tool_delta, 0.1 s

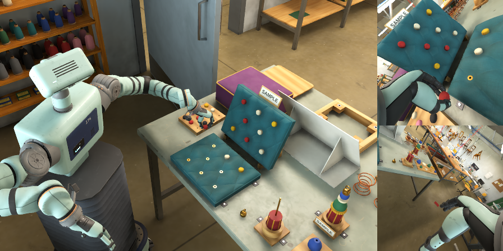R -270 943 533, 0 100 0, 92 0 -40, 81, tips 13 -10 103, 18 89 104, 3 90 105. L 71 1160 1257, 0 100 1, -98 0 -19, 18, tips 13 -24 104, 18 -54 105, 3 -55 105. Base. Camera 1255, -1 68 74, 100 1 0

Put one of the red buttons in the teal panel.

R500500500500500500500 L541487502500501507485t501489497i499507498m500503499 B500500500
